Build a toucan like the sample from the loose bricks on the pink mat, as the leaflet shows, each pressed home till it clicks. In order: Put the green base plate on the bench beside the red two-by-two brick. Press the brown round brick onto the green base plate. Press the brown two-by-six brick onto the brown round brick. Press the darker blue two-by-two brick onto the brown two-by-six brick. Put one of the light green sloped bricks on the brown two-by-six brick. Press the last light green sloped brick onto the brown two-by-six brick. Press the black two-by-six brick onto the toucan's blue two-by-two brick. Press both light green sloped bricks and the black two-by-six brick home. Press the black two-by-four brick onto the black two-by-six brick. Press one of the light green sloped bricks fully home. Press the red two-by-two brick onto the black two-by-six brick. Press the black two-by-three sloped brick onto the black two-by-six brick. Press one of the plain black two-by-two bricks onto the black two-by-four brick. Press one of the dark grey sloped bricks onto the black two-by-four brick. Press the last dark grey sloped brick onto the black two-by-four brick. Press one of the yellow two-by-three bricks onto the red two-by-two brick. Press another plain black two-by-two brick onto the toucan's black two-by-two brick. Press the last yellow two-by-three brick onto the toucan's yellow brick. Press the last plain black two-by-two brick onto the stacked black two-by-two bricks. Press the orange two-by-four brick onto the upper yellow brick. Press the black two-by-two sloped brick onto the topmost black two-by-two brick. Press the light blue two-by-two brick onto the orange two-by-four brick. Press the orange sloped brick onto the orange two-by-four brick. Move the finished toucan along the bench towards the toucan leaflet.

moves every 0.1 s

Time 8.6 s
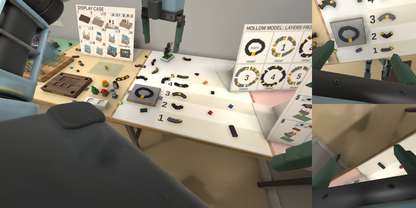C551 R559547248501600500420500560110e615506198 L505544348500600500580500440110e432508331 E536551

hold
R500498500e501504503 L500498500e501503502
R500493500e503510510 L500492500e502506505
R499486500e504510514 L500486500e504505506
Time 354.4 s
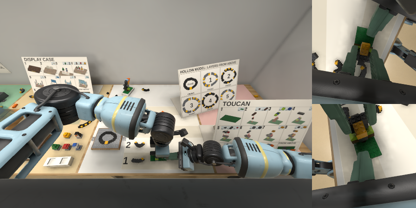C548 R513645290421561510513500599000e624585262 L506631293500600500501500400025e431561302 E500548

R523479498500500499500
R524467497499503498500
R519457498497506496500
R514452499496508494500e515475492
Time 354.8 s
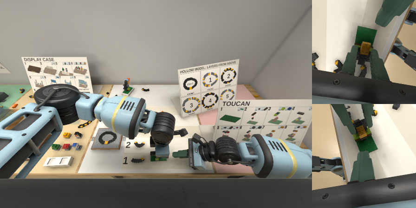C548 R522631290424564513518501598000e632575257 L506631293500600500501500400025e431561303 E500548

R514452501495509494526
R525460502495510494500
R539471501496511494500
R549483501497511494500
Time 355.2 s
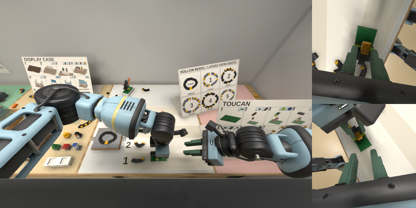C548 R533613290433572520533505594026e640562249 L506631293500600500501500400025e431561302 E500548

R554494502497511495500
R556500503497511495500
R556502502497511495500
R556503501498511495500
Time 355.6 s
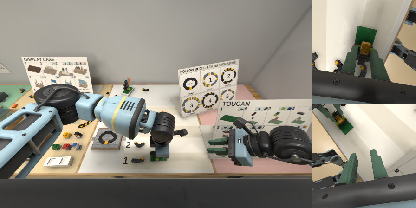C548 R557612291443577527549506587026e646549229 L506631293500600500501500400025e431561303 E500548

R556504500498512496500
R555504499498512496500e499478462
R556504499499512496500
R556504499499512496500
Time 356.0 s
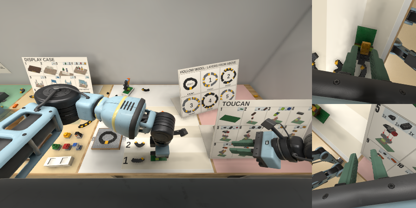C548 R581613291453581535564504577026e646539213 L506631293500600500501500400025e431561303 E500548

R556506498499512496500
R556505499500512496500
R556504499500512496500e494491478
R556504498500513497500e494495480
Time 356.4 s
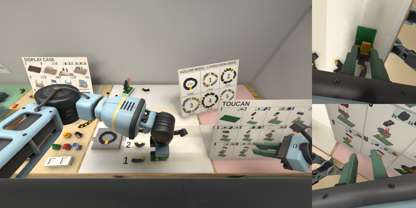C548 R605615290464584542577501564026e644533202 L506631293500600500501500400025e431561303 E500548

R556505497501513497500
R557504496502512497500
R556505495502512498500
R556506495502513498500
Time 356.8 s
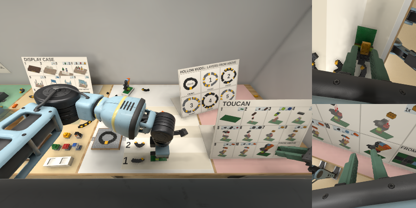C548 R630617288475583549587497548026e641531195 L506631293500600500501500400025e431561303 E500548

R556506494502513498500e498506490
R556505493502512498500e498509490
R555504494503512498500e499510494
R555502497503513498500e500511497
